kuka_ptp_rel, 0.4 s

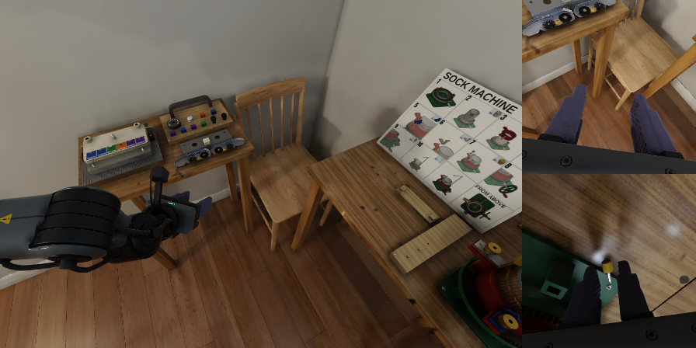R joints -55 132 -7 62 -42 53 -65, 416 -688 46, -17 4 -99, -23 -97 0, 22. L joints 117 55 -118 137 -56 -38 -27, 494 197 148, 73 -13 -67, -17 -98 0, 50. Torso joints 510. Base. Camera 234 8 625, 60 6 -80, 11 -99 0

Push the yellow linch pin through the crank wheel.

R: PTP_REL {A1 -1.20, A2 0.15, A3 0.32, A4 -0.54, A5 0.30, A6 0.20, A7 0.29}
